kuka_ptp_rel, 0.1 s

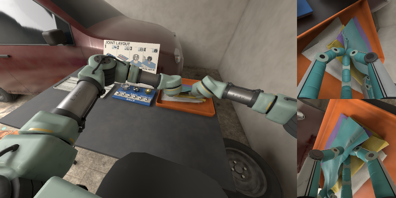R joints 88 23 -96 87 -159 75 54, 717 -90 54, 74 4 -67, -67 -4 -74, 9, tips 0 -15 145, 9 6 147, -9 6 147. L joints 96 17 -108 92 -159 82 71, 681 57 57, 74 4 -67, 67 4 74, 4, tips 0 8 147, 9 -6 148, -9 -6 147. Torso joints 242. Base. Head 18 42. Camera 107 26 485, 70 23 -67, 31 -95 0

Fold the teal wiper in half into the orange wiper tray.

R: GRIP(17.9)
R: SET_thumb({thumb_x 0.0, thumb_y -9.6, thumb_z 0.8})
L: GRIP(0.0)
